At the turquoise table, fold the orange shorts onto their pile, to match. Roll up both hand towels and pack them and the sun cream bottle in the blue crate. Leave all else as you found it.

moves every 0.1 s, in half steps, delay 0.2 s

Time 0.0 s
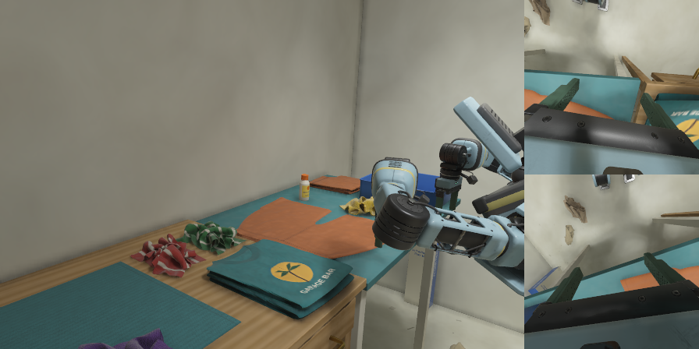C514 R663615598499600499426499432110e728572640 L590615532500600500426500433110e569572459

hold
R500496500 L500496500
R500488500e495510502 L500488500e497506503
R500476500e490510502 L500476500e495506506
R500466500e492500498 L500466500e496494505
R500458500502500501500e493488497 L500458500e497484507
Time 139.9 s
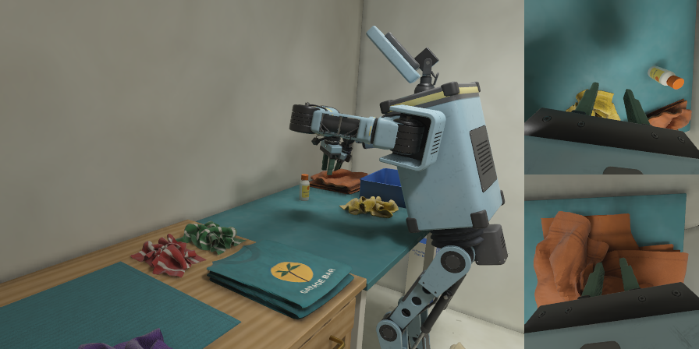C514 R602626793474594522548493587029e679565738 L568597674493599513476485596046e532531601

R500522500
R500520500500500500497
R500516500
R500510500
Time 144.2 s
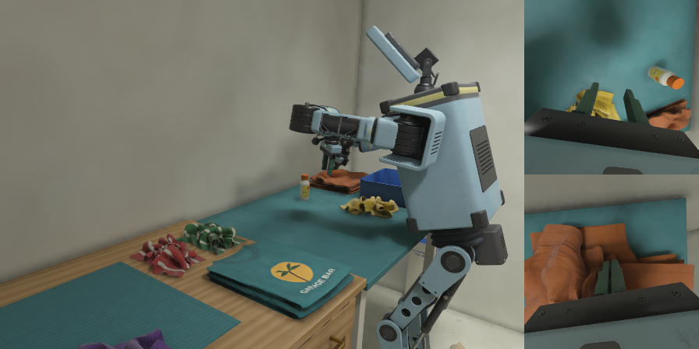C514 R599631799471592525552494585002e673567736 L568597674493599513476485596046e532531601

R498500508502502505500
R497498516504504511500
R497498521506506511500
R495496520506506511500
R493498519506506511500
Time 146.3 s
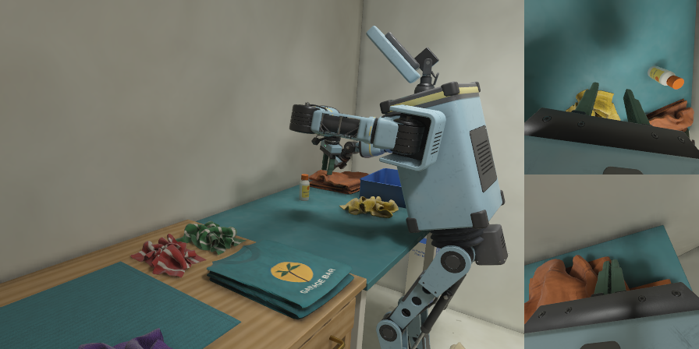C514 R594631815449575542566503575002e669571734 L568597674493599513476485596046e532531601

R501506503500500500510
R500510504500500500520
R498508504
R497504503
hold
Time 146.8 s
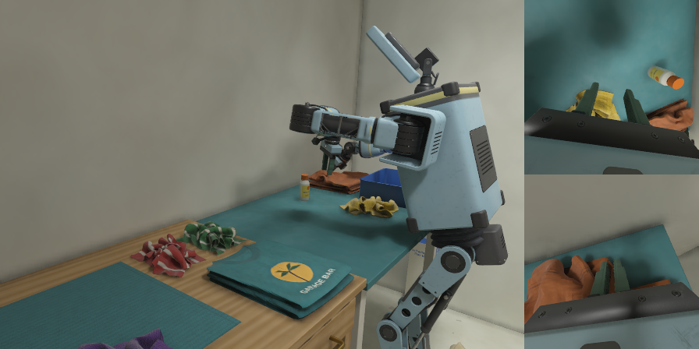C514 R594633816449575542566503575022e667571733 L568597674493599513476485596046e532531601

R500498500500500500503
R502482496
R502466490500500500503
R502452486
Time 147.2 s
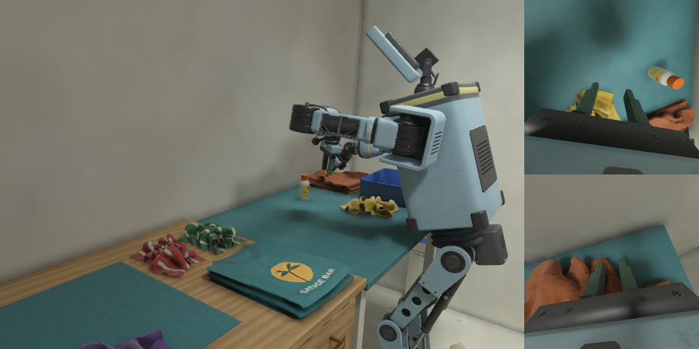C514 R594633816449575542566503575025e667571733 L568597674493599513476485596046e532531601

R502448481
R497454477496500494500
R492464470494498489503
R484470464493496486500
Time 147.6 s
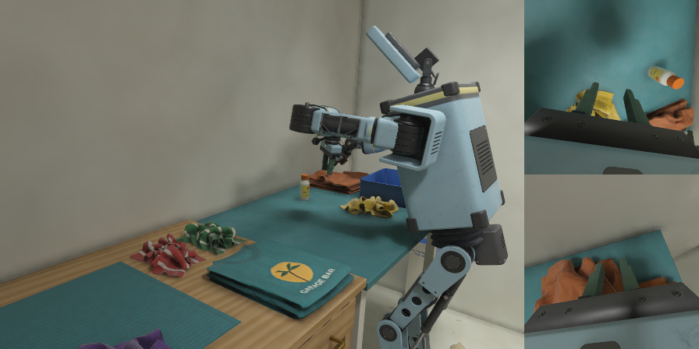C514 R594623813449575542566503575028e676569736 L568597674493599513476485596046e532531601

R480476458491496485500
R474480451491496487500
R472484450492496488500
R482490468
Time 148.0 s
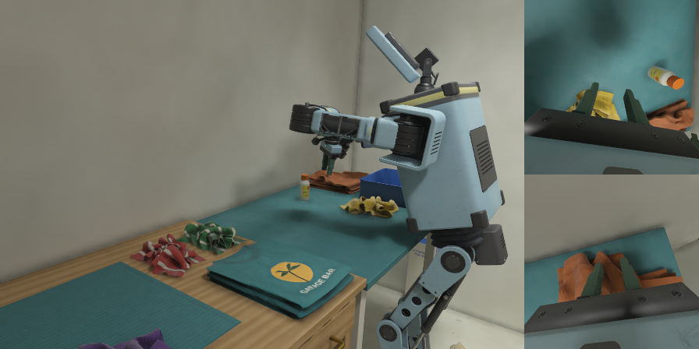C514 R591616804457582536565500576031e676564737 L568597674493599513476485596046e532531601

hold
R502502501498500499500
hold
R498500499
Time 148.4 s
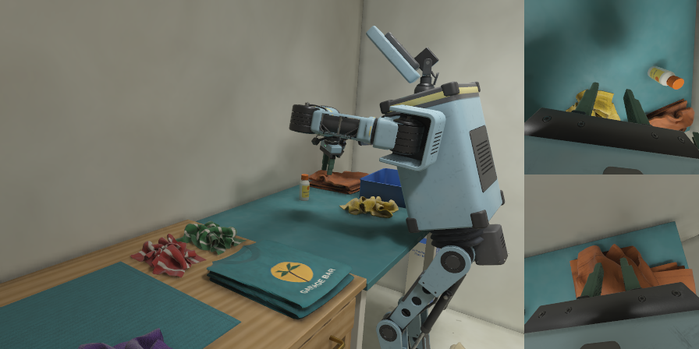C514 R588614798460585534564499577031e675564737 L568597674493599513476485596046e532531601

hold
hold
R493530516508488497500
R485556533516476494497
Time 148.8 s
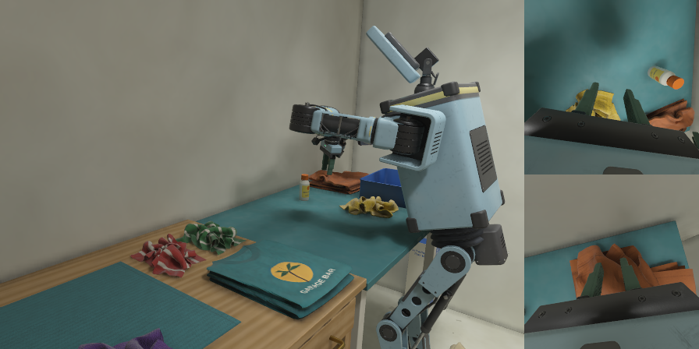C514 R588614798460585533564500577031e674564737 L568597674493599513476485596046e532531601

R483562532519472493500
R487550525518474495500
R494538513512484497500
R498530504504494500500
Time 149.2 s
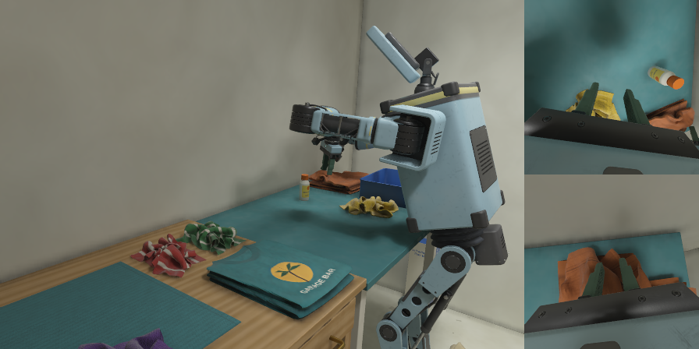C514 R585623803458584535552491585028e667566735 L568597674493599513476485596046e532531601

R500524500
R498522499
R500520500
R500518500
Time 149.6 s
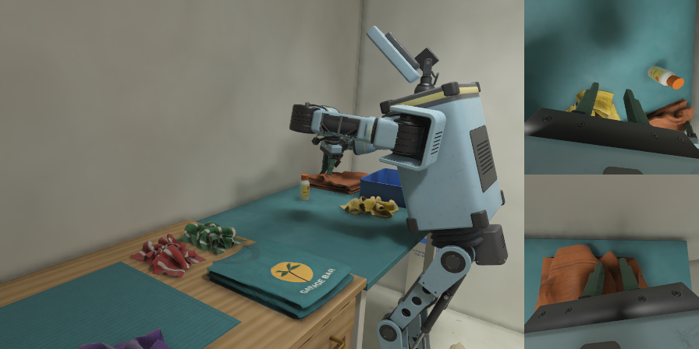C514 R585630805456582536546486588028e664569733 L568596674493599513476485596046e532531601

R500516500
R500512500
hold
hold
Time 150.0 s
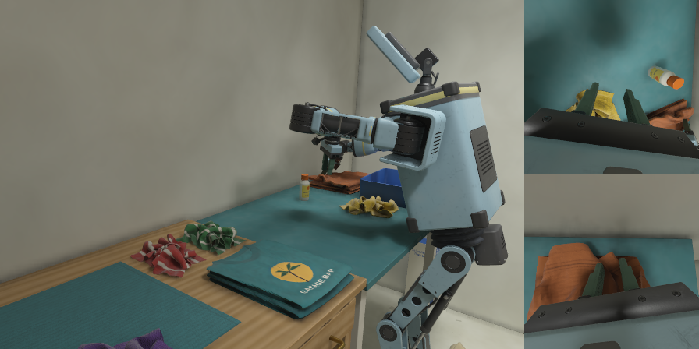C514 R584633805456582536546486588028e662570732 L568597674493599513476485596046e532531601

hold
R500504500499500497492
hold
R500504500500500500500
hold
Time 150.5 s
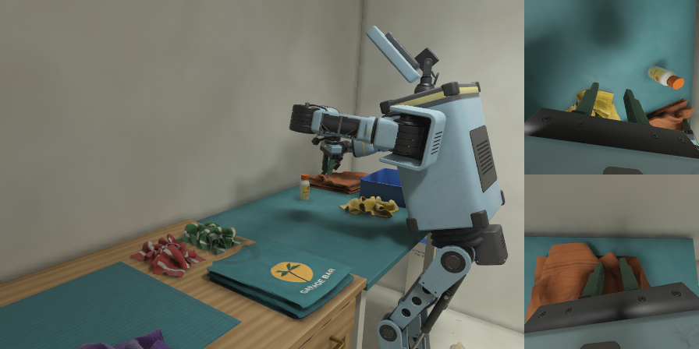C514 R584633805456582536546486588026e662570732 L568597674493599513476485596046e532531601

R502504501500500500492
hold
hold
hold
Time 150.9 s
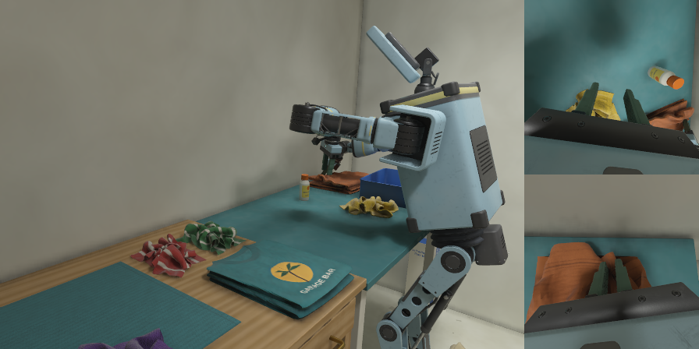C514 R584634805456582536546486588013e662570732 L568597674493599513476485596046e532531601

R502502501501500498494
R502502501501500498494
hold
hold
hold
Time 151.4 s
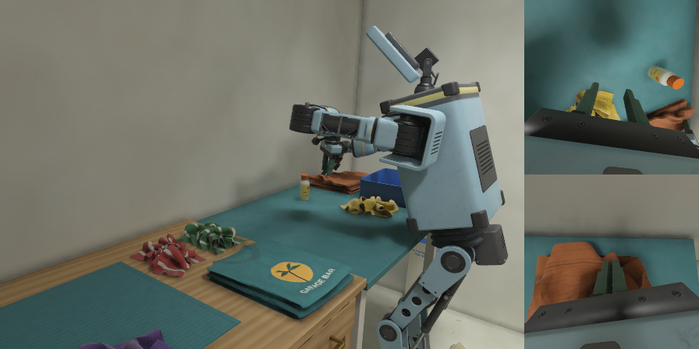C514 R584634805456582536546486588005e662570732 L568597674493599513476485596046e532531601

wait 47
R503494503499504502500
R506484505498506504500
R507480508498508505500
R507482508498508505495
R507486510499508506500
R507490510498508508500
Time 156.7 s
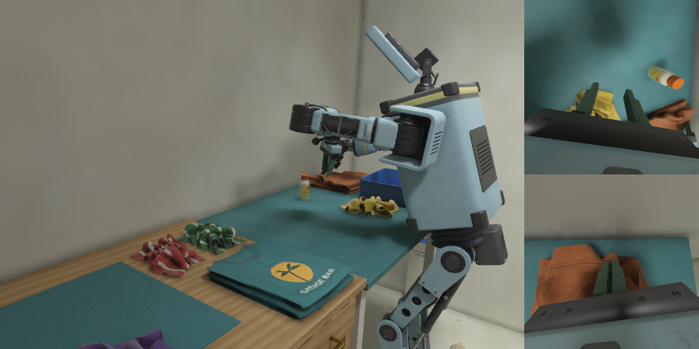C514 R585631806455582537549488586004e664569733 L568597674493599513476485596046e532531601

R510496511497508507500
R512498512497510507500
R513500515497510507500
R515502516496510509500
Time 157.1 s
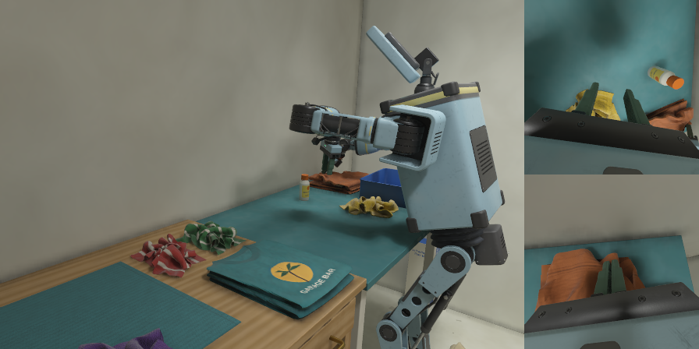C514 R587629808454580538555492583003e666569734 L568597674493599513476485596046e532531601

R516502518496510509500
R519502520496510509500
R518502517497510507500
R518504517497512507500
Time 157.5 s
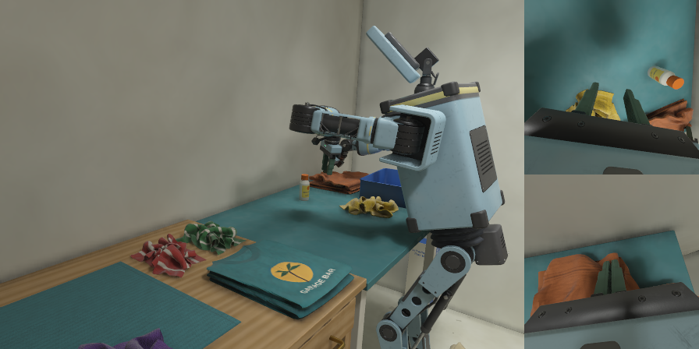C514 R590629811452578539561498579003e668570734 L568597674493599513476485596046e532531601

R515504516497512507500
R513504515497510507500
R510504511496510509500
R506504507494510508510
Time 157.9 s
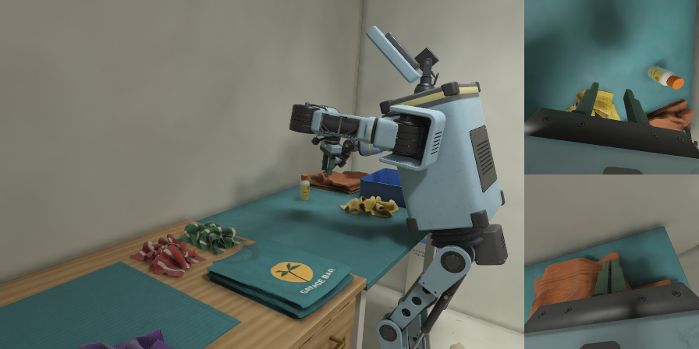C514 R594629815450576541567504574003e669570734 L568597674493599513476485596046e532531601

R505506504497506503506
R499506502500502500504
R498508499
R500510500500500500513
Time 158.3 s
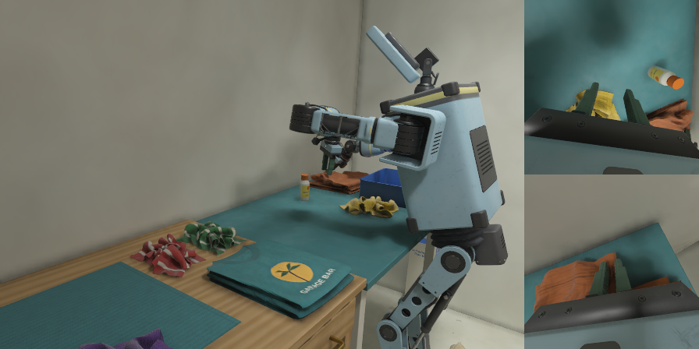C514 R595630817449575542571510569007e668571734 L568597674493599513476485596046e532531601

R500508500
R498502499500500500503
R499484493
R501464487500500500503
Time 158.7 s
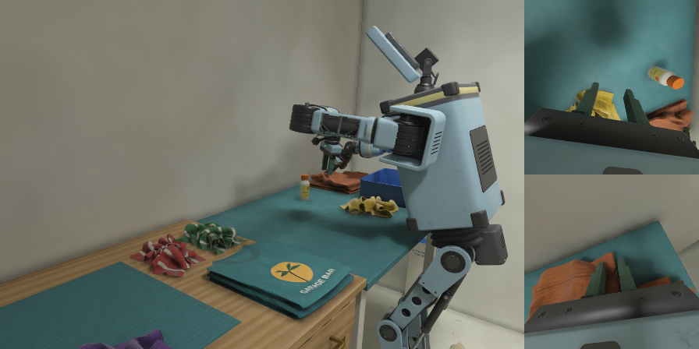C514 R595632817449575542572510569022e667571733 L568597674493599513476485596046e532531601

R503448479
R503442470
R498448466499496493500
R494458464495494487504
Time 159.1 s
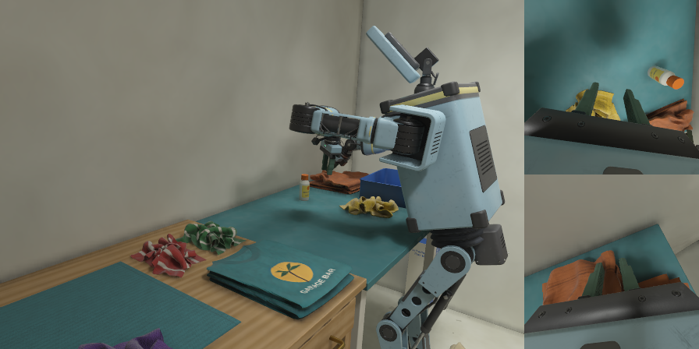C514 R595625814449575542572510569029e675569735 L568597674493599513476485596046e532531601

R490464460493492486500
R487468457493492486500 L500500500
R482470452494492484500
R478472448496490485504
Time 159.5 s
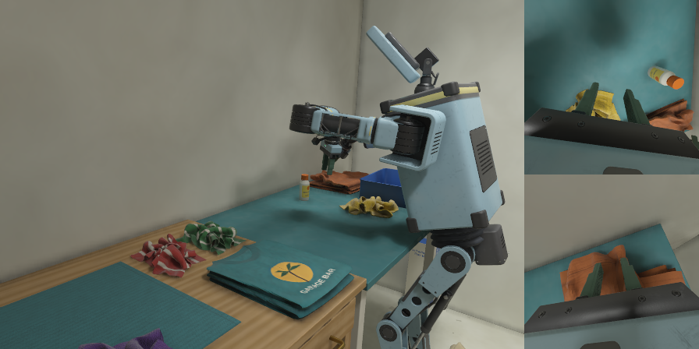C514 R594615806453580538569506572033e681565738 L568597674493599513476485596046e532531601

R474478442496490485500
R475482444496492485500
R483488466495496491500
R492496488
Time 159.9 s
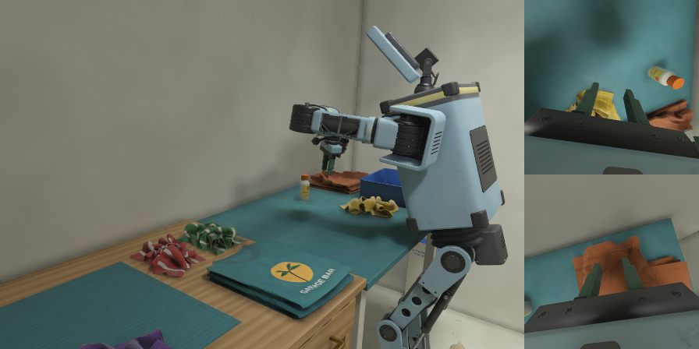C514 R590609795460586533565501576037e679562738 L568597674493599513476485596046e532531601

hold
R502500501500500500500
R502500501
R496504500500500500503
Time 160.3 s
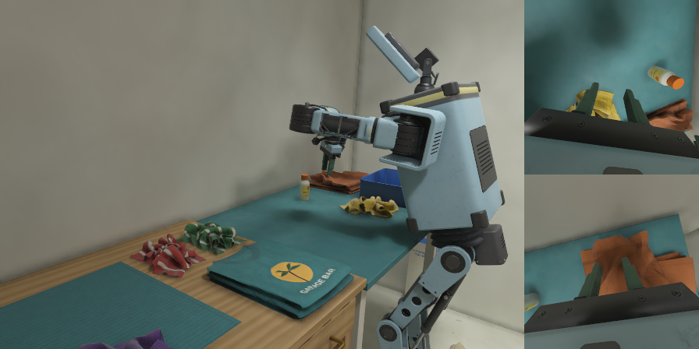C514 R587608790463588530564500577037e677561738 L568597674493599513476485596046e532531601

R470518493502500501500
R446532488504500502505
R436540486503500503500
R444538488503500503503
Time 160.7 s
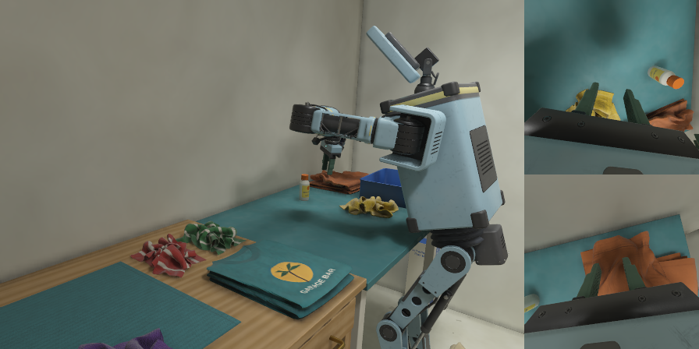C514 R584610789463587531564500577043e671563737 L568596674493599513476485596046e532531601

R458538490503500503500
R473536496505500504500
R485534500
R493532501
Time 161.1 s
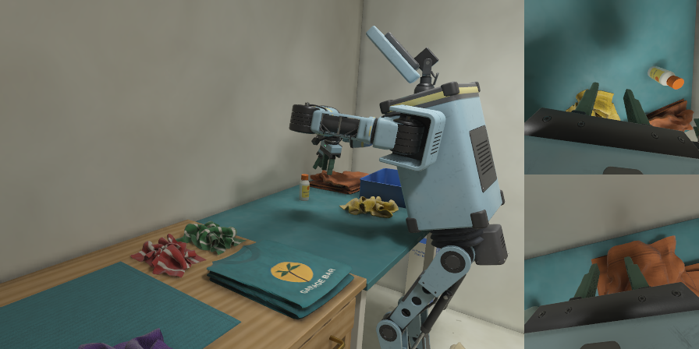C514 R573619787461586533564500577046e663567734 L568597674493599513476485596046e532531601

R499534502
R502534501
R500532500
R497530501
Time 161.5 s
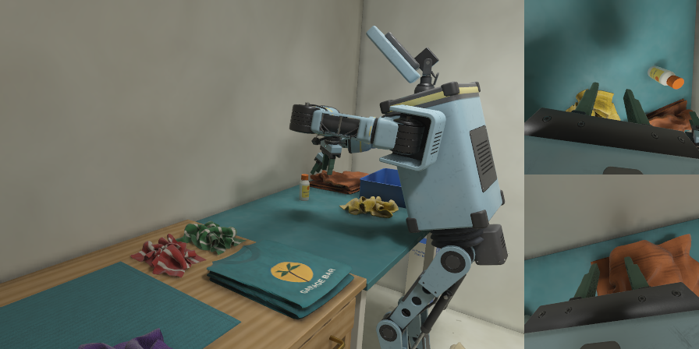C514 R572625787460585534564500577046e661569733 L568596674493599513476485596046e532531601

R499530502
R500526500
R500516500
hold
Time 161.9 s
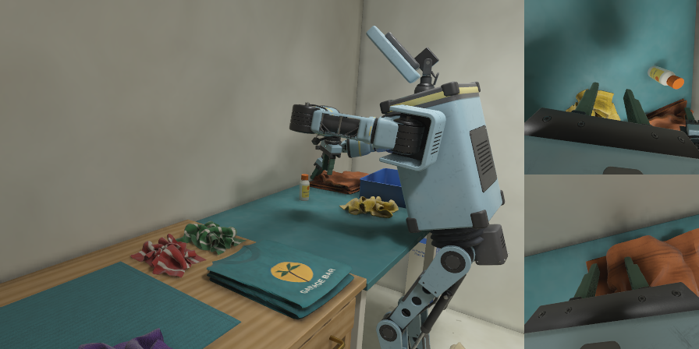C514 R571632787460585534564500577046e659571731 L568597674493599513476485596046e532531601

hold
hold
R502500501500500500492
R501500503500500500483
R503500503
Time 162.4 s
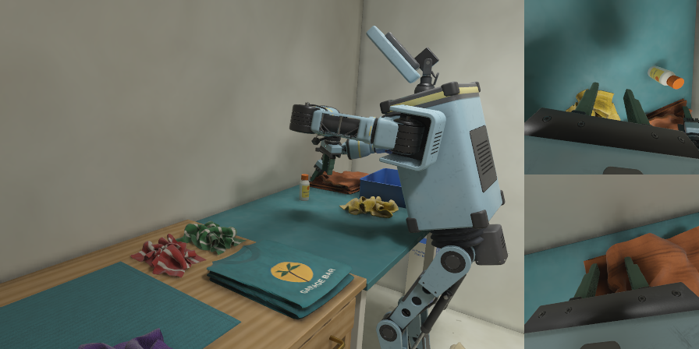C514 R571634787460585534564500577046e659572730 L568597674493599513476485596046e532531601

R501500503500500500490
R503500503500500500490
R501500503500500500493
R503500503
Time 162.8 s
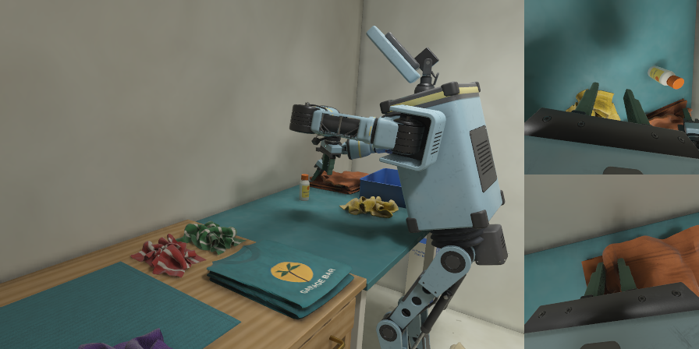C514 R572634788460585534564499577019e659572730 L568597674493599513476485596046e532531601

hold
R501502503
R500502500500500500494
R500500500500500500494
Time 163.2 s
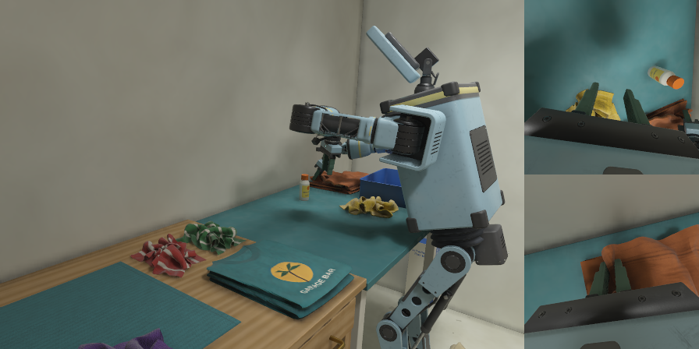C514 R572634789460585534564499577013e659572731 L568597674493599513476485596046e532531601

hold
hold
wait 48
R498492499
R495482496
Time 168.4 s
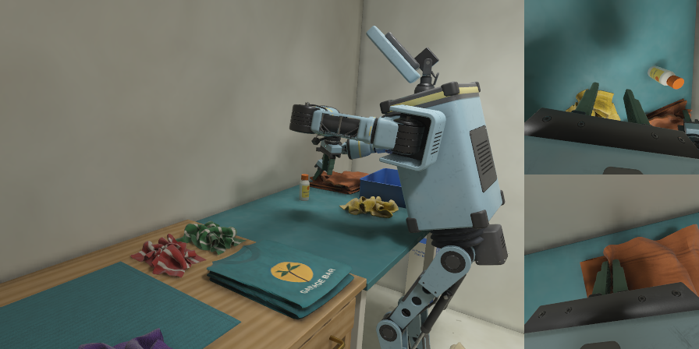C514 R573634789460585534564499577007e659572731 L568597674493599513476485596046e532531601

R494478495
R494482495
R494486495
R493490492
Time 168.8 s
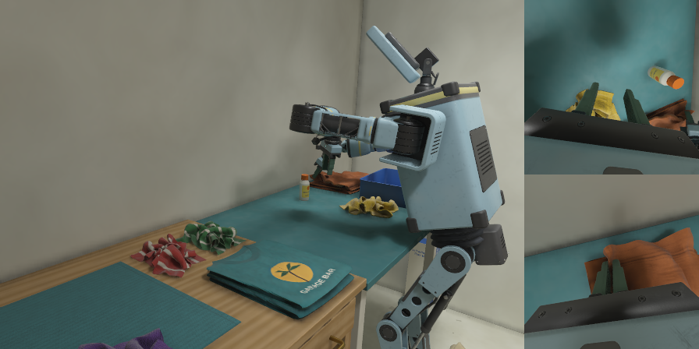C514 R572630788460585534564499577006e660571731 L568597674493599513476485596046e532531601

R491496491
R491498491500498500500
R489500491
R490500489501498498500
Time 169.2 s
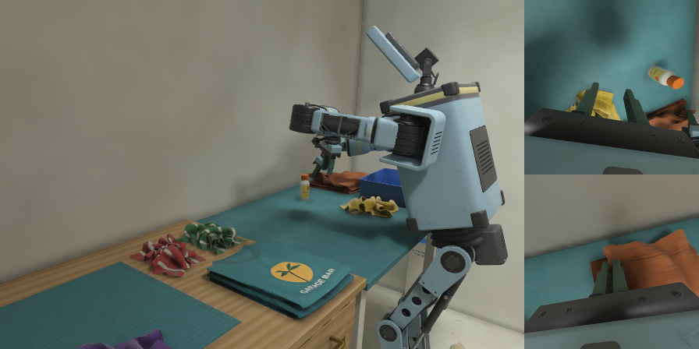C514 R570629786460585534563499577006e659570731 L568596674493599513476485596046e532531601

R488500488501498498500
R486500487
R487502485500498500500
R487502485501496498500
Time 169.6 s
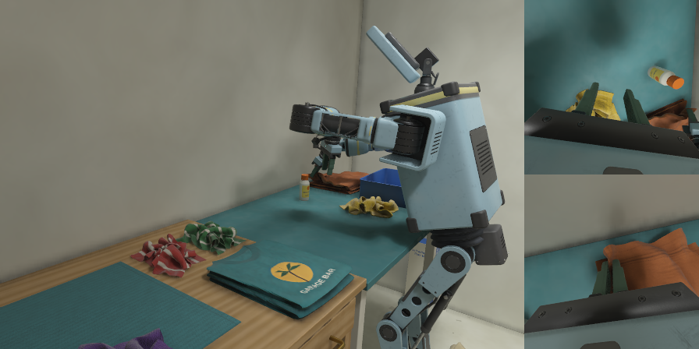C514 R568629784460585534562498578006e658570731 L568597674493599513476485596046e532531601

R485502484
R483502484502498501500
R490502489
hold
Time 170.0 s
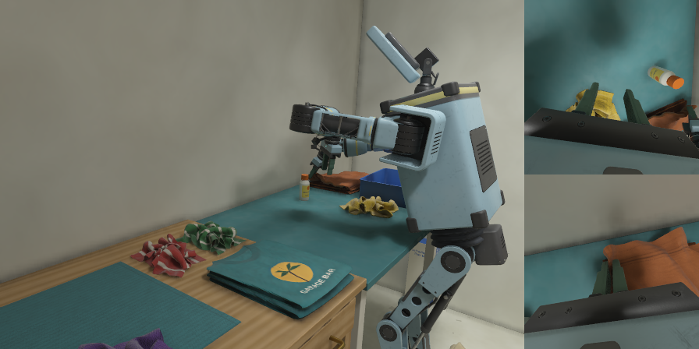C514 R564629780460585534561497579006e656570730 L568597674493599513476485596046e532531601

hold
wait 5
R506500501498504499500
R512500503496506500500
R514500504495508502500
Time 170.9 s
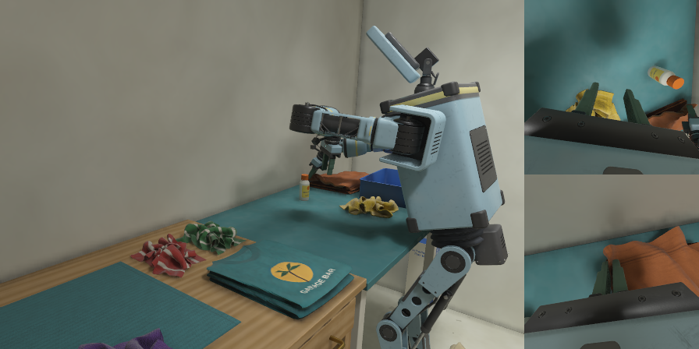C514 R564629780459585534561497580006e656571730 L568597674493599513476485596046e532531601

R514502504495510502500
R514504502495510502500
R514504504495508502500
R512504503497508503500
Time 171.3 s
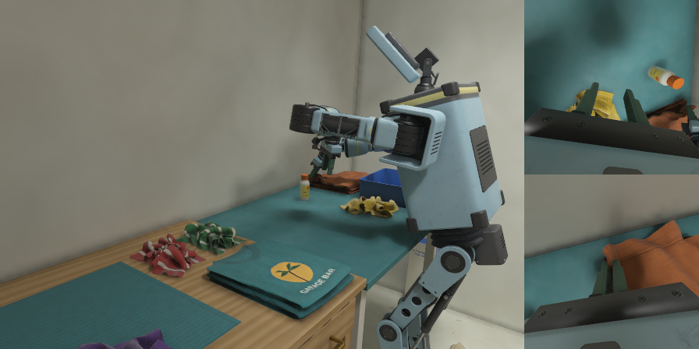C514 R566629781461586533565501576006e657571730 L568597674493599513476485596046e532531601

R512504503497510503500
R512504503495510502500
R510504502495508502500
R510504502495508502500
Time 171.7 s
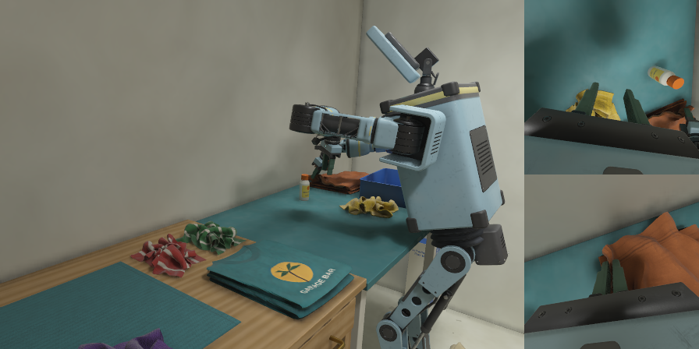C514 R569630781461586533571505571006e660571731 L568597674493599513476485596046e532531601

R510506502495508502500
R510508502
R510512502500502500506
R504508500
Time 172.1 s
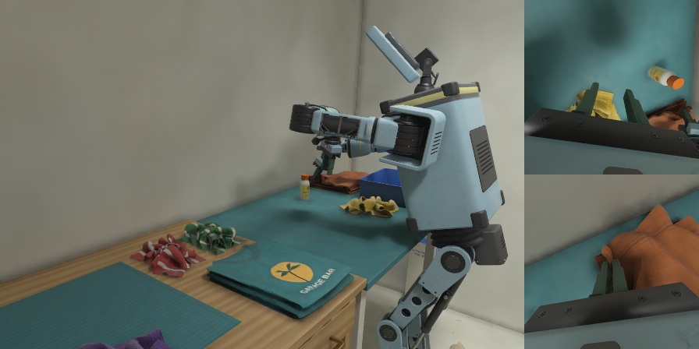C514 R571631782462587532574508567006e661572731 L568597674493599513476485596046e532531601

R499504497500500500511
R495500496
R495500496500500500512
R495498496
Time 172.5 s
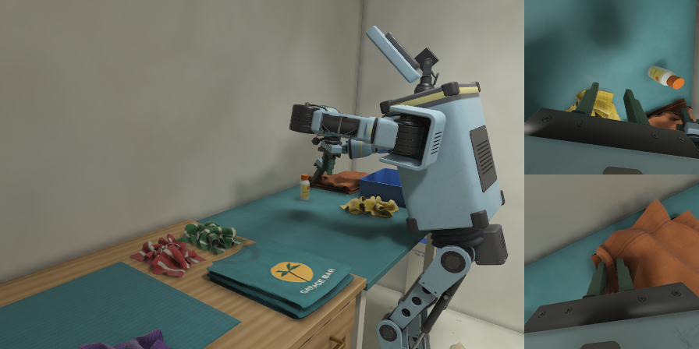C514 R572632782462587532575509566024e662573731 L568597674493599513476485596046e532531601

R497494497
R502480496
R508462497500500500504
R513442495
